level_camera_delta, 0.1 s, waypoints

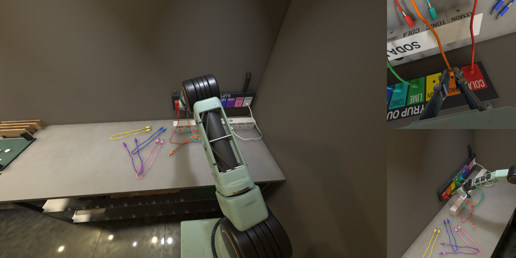R -49 571 813, -5 72 69, -100 0 -7, 14. Base. Head -4 44. Camera 756, 0 69 72, 100 0 0

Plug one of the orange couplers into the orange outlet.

R504501511500500500486 B500500500 E501501
